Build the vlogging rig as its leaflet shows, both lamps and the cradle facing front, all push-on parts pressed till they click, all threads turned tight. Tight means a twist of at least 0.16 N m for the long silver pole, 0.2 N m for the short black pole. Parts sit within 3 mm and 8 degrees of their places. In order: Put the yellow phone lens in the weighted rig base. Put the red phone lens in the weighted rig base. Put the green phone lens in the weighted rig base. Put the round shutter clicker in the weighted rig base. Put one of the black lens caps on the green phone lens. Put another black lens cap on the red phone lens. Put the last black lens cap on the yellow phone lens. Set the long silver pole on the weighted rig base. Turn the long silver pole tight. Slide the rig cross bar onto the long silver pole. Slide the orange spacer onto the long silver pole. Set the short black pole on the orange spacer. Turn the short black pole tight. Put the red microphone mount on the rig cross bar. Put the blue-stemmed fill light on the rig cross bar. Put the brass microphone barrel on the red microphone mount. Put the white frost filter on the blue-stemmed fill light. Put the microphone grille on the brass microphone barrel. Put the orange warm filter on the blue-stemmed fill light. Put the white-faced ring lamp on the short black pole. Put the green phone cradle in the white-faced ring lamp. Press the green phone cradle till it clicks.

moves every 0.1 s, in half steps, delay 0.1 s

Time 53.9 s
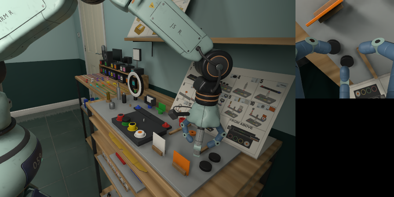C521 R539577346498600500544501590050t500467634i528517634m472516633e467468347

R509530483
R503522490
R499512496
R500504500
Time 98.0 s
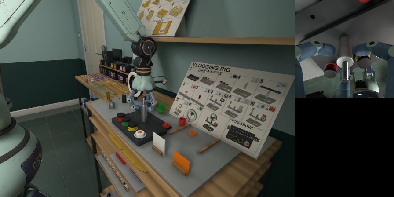C521 R493566403500600500490500401035t500474633i522513633m478513633e440442373

R500500500500390500500
R500500500500390500500
R500500500500390500500
R500500500500392500500
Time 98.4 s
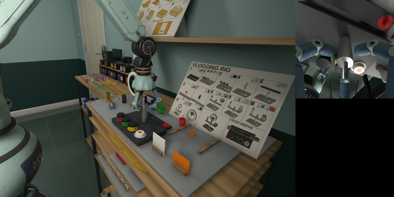C521 R493566403500600500567500426035t500475632i522513633m478513633e440442373

R500500500500392500500
R500500500500390500500
R500500500500390500500
R500500500500392500500
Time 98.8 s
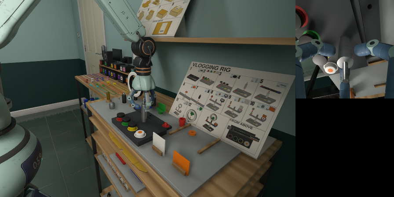C521 R493566403500600500600500499035t500475632i522513633m478513633e440442373

R500500500500392500500
R500500500500392500500
R500500500500392500500
R500500500500390500500
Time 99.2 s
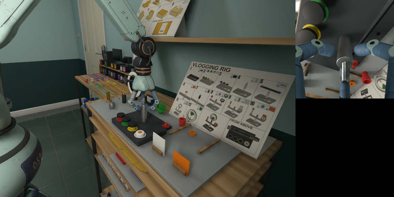C521 R493566403500600500569500572035t500475632i522513633m478513633e440442373

R500500500500392500500
R500500500500392500500
R500500500499392498500
R500500500499392498500
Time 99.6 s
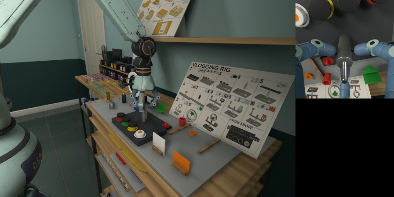C521 R493566403500600500494500600035t500475632i522513633m478513633e440442373

R500500500500390500500
R500500500500390500500
R500500500500392500500
R500500500499390498500
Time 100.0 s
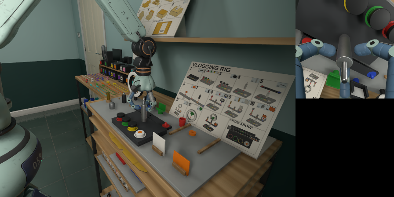C521 R493566403499600500423499563035t500475632i522513633m478513633e440442373

R500500500499390498500t500505500i495497500m504497500
R500500500500390500500
R500500500500398500500m504497500
R500500500500438500500t500503500i495497499m505497500
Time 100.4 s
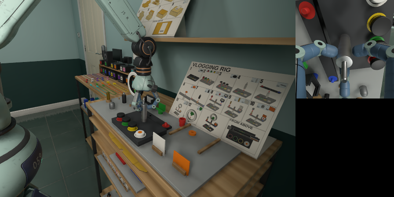C521 R493566403500600500401500488026t500480632i518510633m482510633e440442373

R500500500500478500500t500503500i495497500m505498500
Rt500498500i495497500m505498500
Rt500500499i497498498m503499498
Rt500505496i492496494m508496494
Rt500509494i488493490m512493490
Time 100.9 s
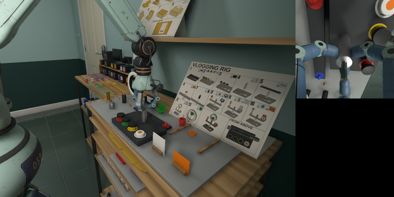C521 R493566403500600500402500478022t500479633i516509633m484509633e440442373

R500500500500508500500t500509495i487493490m513493490
R500498500500546500500
R500498500500586500500
R500498500500606500500
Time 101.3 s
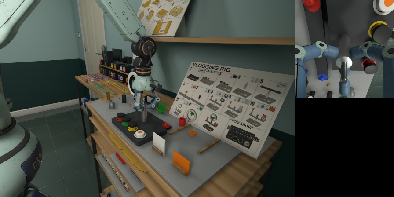C521 R493567403500600500400500502020t500481631i515508632m485508632e440442373

R500498500500608500500
R500498500500608500500
R500498497500610500500
R500498497501610502500
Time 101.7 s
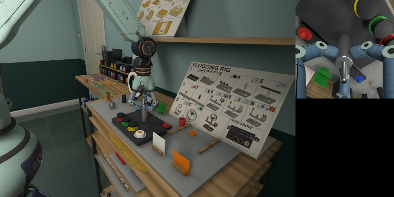C521 R493567403500600500433500574020t500481631i515508632m485508632e440442373

R499498498501610502500
R499498498500610500500
R499498498500610500500
R499498498500610500500
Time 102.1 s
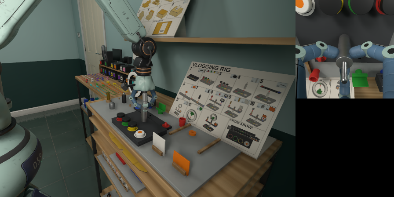C521 R494567403500600500510500600020t500482631i515508632m485509632e440442373

R499498498500610500500
R499498498500610500500
R499498498501608502500
R499498498502608499500
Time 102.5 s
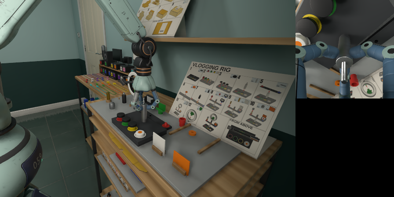C521 R494567403500600500580500560020t500482631i515508632m485509632e440442373

R497498500500610500500
R497498500500608500500
R497498500500608500500
R497498500502608499500
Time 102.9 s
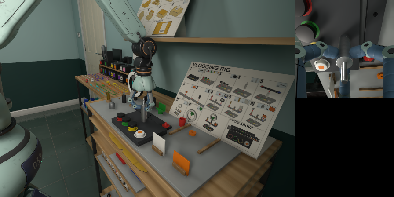C521 R494567403500600500598500482019t500482631i515508632m485509632e440442373

R497498500502610499500i486494491
R497496500500608500500
R497496500500608500500
R498498501500610500500
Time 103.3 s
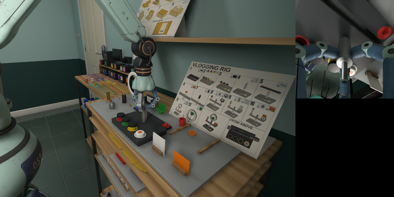C521 R494567403500600500554500416019t500482631i515509632m485509632e440442373

R498498501500608500500
R498496501500608500500
R498496501500608500500
R500496500500608500500
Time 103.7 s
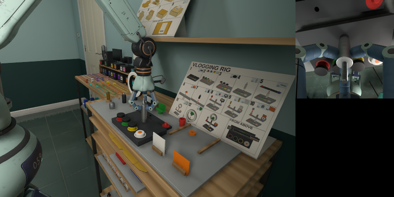C521 R494567403500600500474499403019t500482631i515509632m485509632e440442373

R500496500500602500500t500506496i489496493m510495494
R500496500500564500500t500502499i496498498m504498498
Rt500499500i501500500m499501500
R500498500500504500500t500497500i503501500m497501500
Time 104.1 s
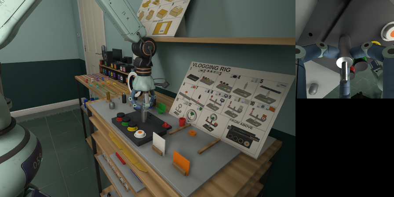C521 R494567403499600500425499434021t500481632i515509633m485509633e440442373

R500498500500492500500t500495499i504503499m496502499
R500500500500454500500t500494500i506504499m495503499
R498500501500414500500t500496501
R498500501500396500500i503501500
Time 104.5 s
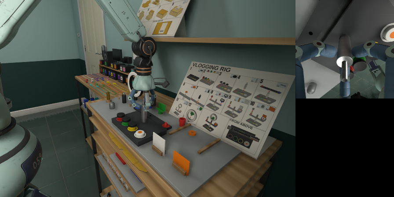C521 R494566403500600500442499418031t500475632i520512632m480512632e440442373

R499500498500392500500t500500501m499500501
R500500497500392500500
R500500500500394500500
R500500500500392500500
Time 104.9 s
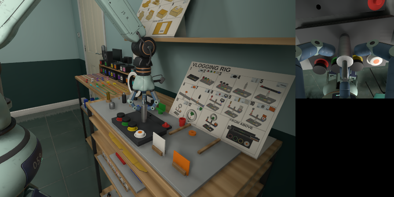C521 R493566403500600500520500402035t500475633i522512632m478512633e440442373

R500500500500394500500
R500500500500392500500
R500500500500392500500
R500500500500392500500
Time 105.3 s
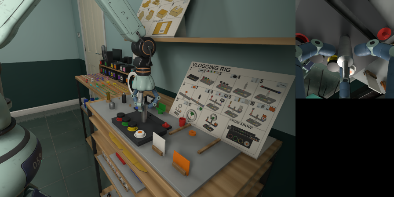C521 R493566403500600500585500447034t500475633i522512632m478512633e440442373

R500500500500390500500
R500500500500392500500
R500500500500390500500
R500500500500392500500
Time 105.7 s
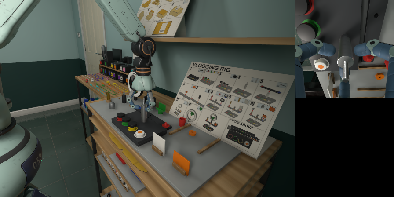C521 R493566403500600500597500526034t500475633i522512632m478512633e440442373

R500500500500392500500
R500500500500392500500
R500500500500392500500t500506500i495498501m505498500
R500500500499394498500i492496501
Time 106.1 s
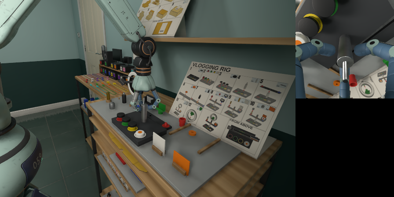C521 R493566403500600501547500588034t500475633i522512632m478512633e440442373

R500500500499398498500i496498500m505497500
R500500500500438500500t500503500i495497500m505497500
R500500500500478500500t500503500i495497500m500500499
Rt500503500i495497500
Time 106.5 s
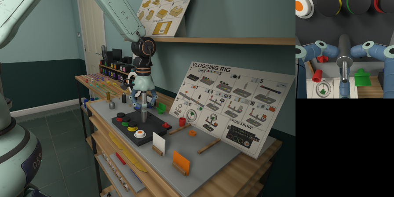C521 R493566403500600500490500600022t500481633i516509633m483510634e440442373

R500500500500508500500t500501498i496497497m506497497
R500500500500544500500t500504496i493496493m511494494
R501502502500584500500t500505495i491495492m512493493
R500500500500602500500t500506496
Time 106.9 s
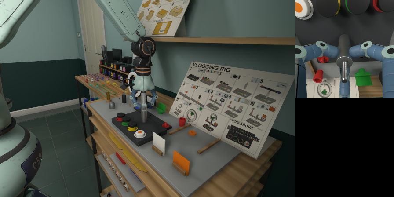C521 R493567403500600500512500599020t500482632i515508633m484510632e440442373

R499498498500606500500t500506496i489496493m511493493
R499498498501606502500t500507496i487495492m512492492
R499498498501604502500t500508495i487495491m513491491
R499498498500606500500
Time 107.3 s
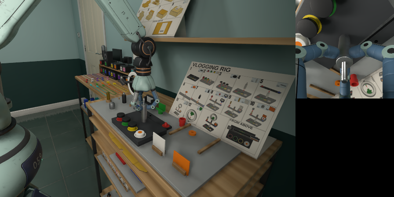C521 R493567403500600500580500561020t500482632i515507632m484510632e440442373

R499498498500598500500
R499498498500560500500i486495491
R499498498500520500500
hold
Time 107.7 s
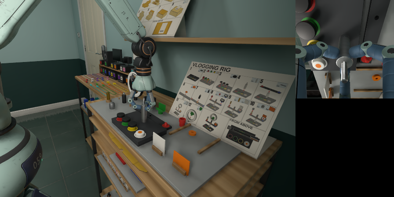C521 R494567404500600500600500508019t500482631i515508632m484510632e440442373

hold
R499498498500516500500t500509494i483494488m515489489
R499498498500532500500t500516488i476489478m523484479
R499498498500536500500t500519486i473487474m526483475
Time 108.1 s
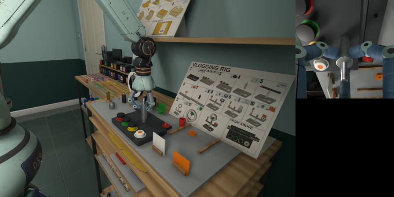C521 R494567404500600500600500499019t500482631i515508632m484509632e440442373

R499498498500538500500
R499498498500538500500i473487473
R499498498502538499500
R499498498502538499500m526482474
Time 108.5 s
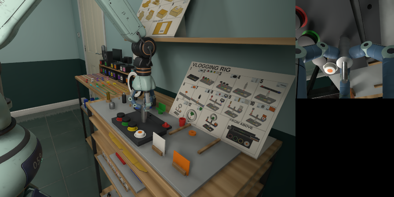C521 R494567403500600499596500471019t500483631i515508632m485510632e440442373

R499498498500538500500
R499498498500538500500
R499498498500538500500
R499498498500540500500i471489472m524481475
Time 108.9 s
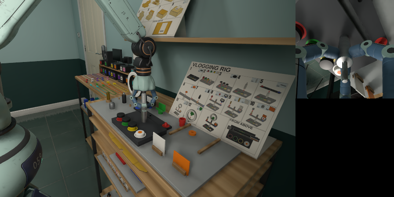C521 R494567403500600500583500445019t500482632i517506632m486510632e440442373

R498498501500538500500
R498498501500528500500
R500498500500520500500
R500498500500514500500i469491471m522479474
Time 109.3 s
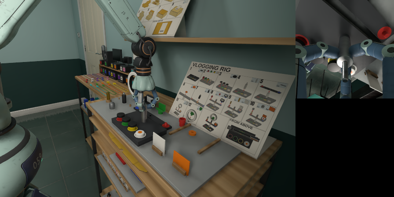C521 R494567403500600499568500427019t500482632i517506632m487511632e440442373

R500498500502514499500
R500500500500498500500
hold
hold
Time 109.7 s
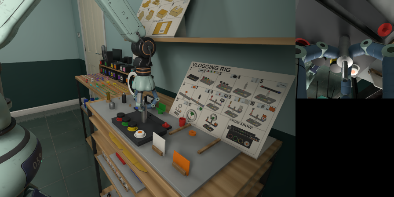C521 R494567403500600499567500426019t500482632i517506632m486511632e440442373

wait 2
Rt500511493i480494486m515486488
R499498498t500501499i497499499m502498499
R500498500500500500500t500498500i501501500m499501500
Rt500496500i503502500m496502500
Rt500491500i507506499m491504499
Rt500491500i506507499m490503499
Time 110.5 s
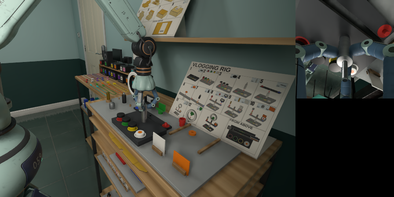C521 R494566403500600499567500426025t500479632i519507633m484512633e440442373

Rt500495500i504506500m494501500
Ri501503500
Rt500501500i499501500
hold
